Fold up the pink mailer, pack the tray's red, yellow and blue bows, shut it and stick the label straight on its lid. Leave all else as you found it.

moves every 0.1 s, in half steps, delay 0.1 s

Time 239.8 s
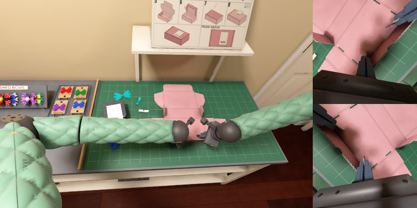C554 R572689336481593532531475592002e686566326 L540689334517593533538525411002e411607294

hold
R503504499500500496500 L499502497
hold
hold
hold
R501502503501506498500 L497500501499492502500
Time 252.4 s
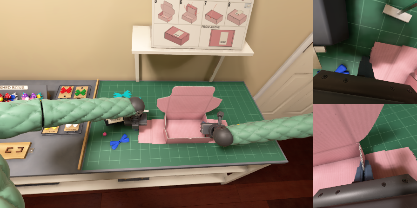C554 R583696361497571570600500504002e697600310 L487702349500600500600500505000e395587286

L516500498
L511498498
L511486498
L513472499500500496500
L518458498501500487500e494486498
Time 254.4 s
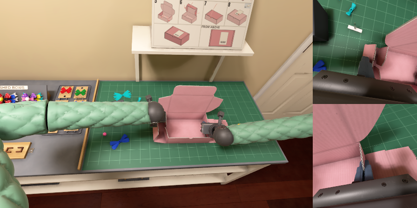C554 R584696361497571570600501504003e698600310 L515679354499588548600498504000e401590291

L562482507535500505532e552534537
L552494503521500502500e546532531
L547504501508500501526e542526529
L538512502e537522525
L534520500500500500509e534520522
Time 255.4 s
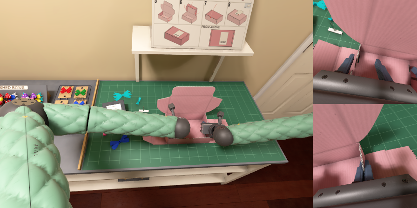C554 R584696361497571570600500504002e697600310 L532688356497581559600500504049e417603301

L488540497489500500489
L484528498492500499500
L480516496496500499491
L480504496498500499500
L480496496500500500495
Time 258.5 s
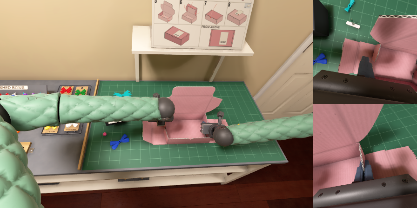C554 R584696361497571570600500505002e697600310 L507677348501598518600498506000e397583289

L392530479466500487500e447490438
L414552479479502481500e457510440
L446570485491502475500e469528447
L480570490498500473500e487536467
L504552495500500478500
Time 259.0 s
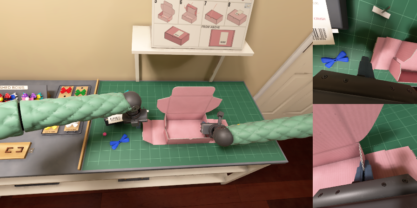C554 R584696360497571570600500505002e697600310 L489690345518598501598482506000e386585274

L512528496501500487500
L507510498
hold
hold
hold
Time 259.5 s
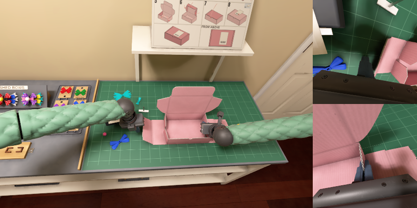C554 R583696361497571570600500505002e697600310 L490696344526597501596474506000e386588273

hold
L528514500
L553530501500500504500
L566530502500500515500
L557514503499500523500
L543504500500500522500e553510562
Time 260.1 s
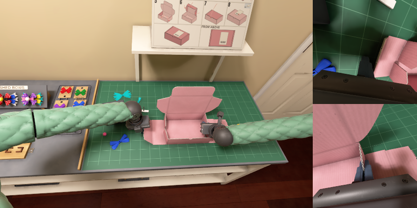C554 R583696361497571570600500504002e697600310 L501701345517599501598483506000e395593283

L528500500500500515500e540504546
L515500500
L507500498500500500500
L503492497500500483500
L505484498501500464500
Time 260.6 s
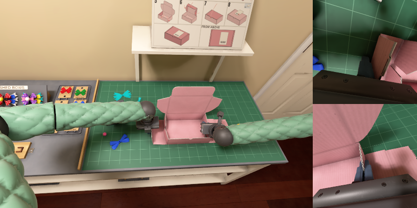C554 R584696361497571570600500505002e697600310 L505701345512599501599488506000e398593286

L505482498503500449500
L509482499503500443500
L513486499503500448500e474522451
L517486500504498457500e486524464
L521482502503498471500e496518483
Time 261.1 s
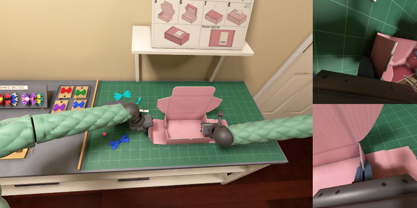C554 R584696360497571570600500504002e698600310 L507698345553585503585447505000e388597271

L523478501502500484500
L530472501504498495500
L535468503507494503500
L539468509517488507500
L538468513526482510510
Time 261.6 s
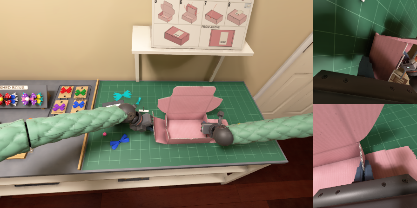C554 R584696361498572570600500504003e697600310 L513691347558580511580441505000e388596272

L533470515531478510506
L530470516533478509500e510550485
L528472517535478509503e514576471
L528472517539474509500
L531474521539474509521
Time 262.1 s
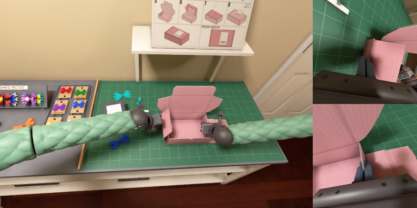C554 R584696361497572570600501504002e697600310 L521685351545577545585447505010e390609266

L531478519534478511500
L535484514526484517515
L540494507514494525500
L544504502504500534518e559522568
L529506503500500545500e564508579
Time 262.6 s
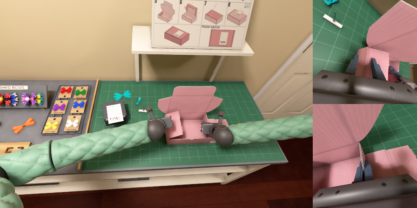C554 R584696361498572570600500504003e697600310 L527682354528572563591460506047e400621271

L526510499497500551509e572508584
L520512499497500552500e578508582
L513522499493500545496e568508567
L505536498491500524500e544508536
L497548497488500508485
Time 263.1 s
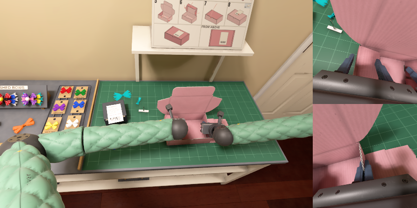C554 R584696361497571570600500504003e697600310 L532686355498580561600498506062e415623287

L489548496487500501500
L484540496489500500489
L480528496491500501500
L482516497496502500491
L479500498
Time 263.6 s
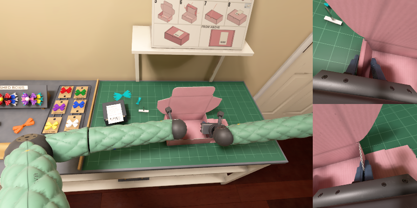C554 R584696360497571570600500504002e697600310 L529697354497585553600500506028e414624285

L475494499500500500490
L475490499499498502493
L479492498501498503500
L492492499505500504500e502494507
L502492501509500504476
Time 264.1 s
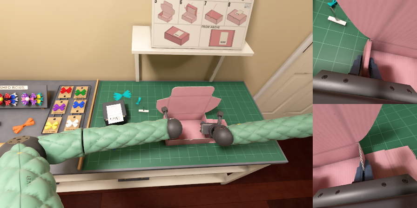C554 R583696360495572570600501506003e697600310 L526696354498584554600499506023e411623283

L504492500509500504500
L503492497507500503500
hold
hold
hold
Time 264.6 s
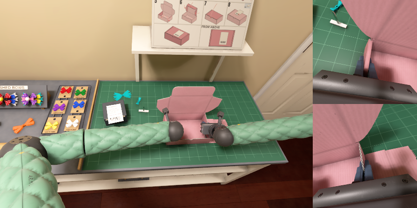C554 R583696360496571570600501505002e697600310 L526695355495582558600501507009e412624283

R504502501501502498508 L503504497507502498497
L506514496510502497500
L504520495509502499500
R501500503 L504526495506502500508
L504534495
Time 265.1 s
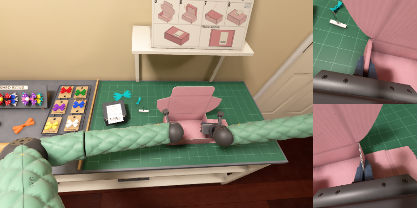C554 R583696360496571570600500505003e697600310 L526697355495579561600500507010e413626282

L503532497
L503534497e507510498
L503536499
hold
R501500503503500499525
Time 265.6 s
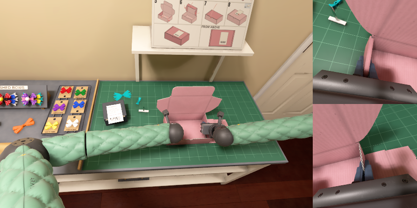C554 R583696360497571570600500505003e697600310 L527698354495582557600501508010e413625283

R501498503
R501494503 L502530501
R500494500 L502522501
R500488496 L502512501
R501450481e510476502 L502504501
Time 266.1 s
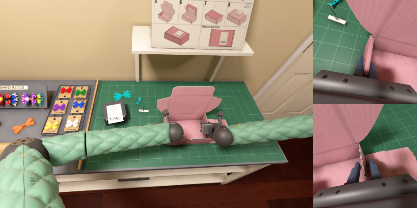C554 R584696361497571571600500505028e697600310 L527698354496582557600500507010e413625283

R502412467e523456501 L502498501
R508406469e525454497 L500496500
R512430479497500501497e524462494
R518458492486500499496
R523482501471500497500
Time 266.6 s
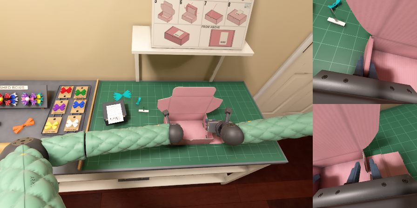C554 R586678355497573568600500505024e704590309 L527697354496580560600500506010e412625283

R533494504454500497497
R542494503439500498500e527468485
R555498502434498498497e531484476
R574510497436498499500
R588522496447500499497
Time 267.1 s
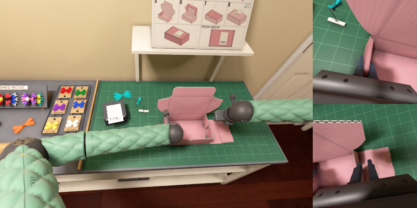C554 R599678356499597524600500506018e712581304 L527697354496580560600500506009e412625282

R601536494458500498500
R597554493473500498497e524506473
R588566496484500498500e518512477
R567564498492500499497e508518486
R546550499496500499500e503516493
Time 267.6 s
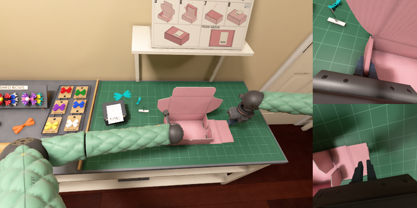C554 R622692356500600500600500506008e719581296 L527697354496580560600500506009e412625282

R524528499500500500497
R509510499
R499500497501500498500
hold
L500502500504500500490
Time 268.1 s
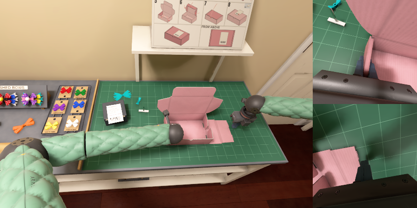C554 R626696356500600500600500506000e720582295 L527697354496580560600500506009e412625282

R498508493
R496524488500502500500
R494530487
R492522493
R490510498
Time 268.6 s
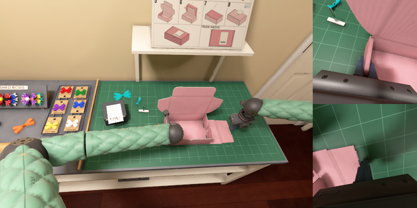C554 R625702354500600500600500505000e719585295 L527698354496580559600500506009e412625283

R484502498
R484502498
R488502497
R490494498
R488480497
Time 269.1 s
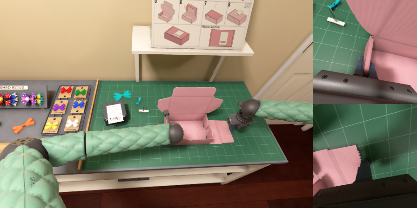C554 R624702354501600500600499505000e718586296 L527698354497580559600500506009e412625283

R484464498499500508500
R478452496500500517500e513486490
R472454494499500530500e521488478
R470462495499500540500
R461472495499500547500
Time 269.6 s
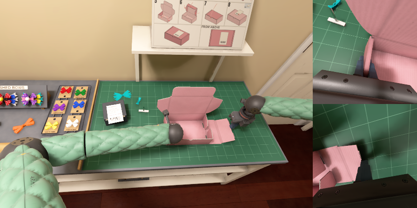C554 R620693354487599499599513505000e723583291 L527698354496581559600500506009e412625282

R452480496499500547500
R449498497499500536500
R456516498498500521500
R467532498501500496500
R476542495502500473500e451510558
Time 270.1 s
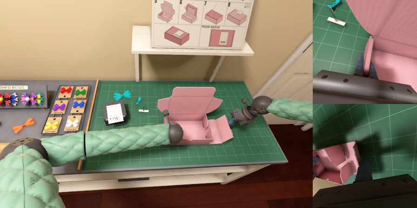C554 R610693354461592498592539505000e724588288 L527698354496581559600501506009e412625282

R479546494502500458500
R483558493501500453500
R488564493500500461500
L506500502
R502500501500500500500 L501502503500500500500 B500500500
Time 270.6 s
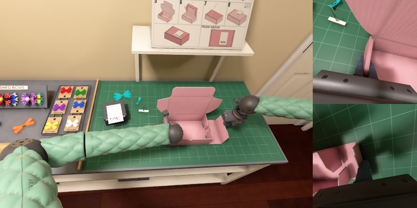C554 R608693354482598500598518505000e717585298 L526698354496581559600500506009e413625283

hold
hold
hold
hold
R493504495499500514500
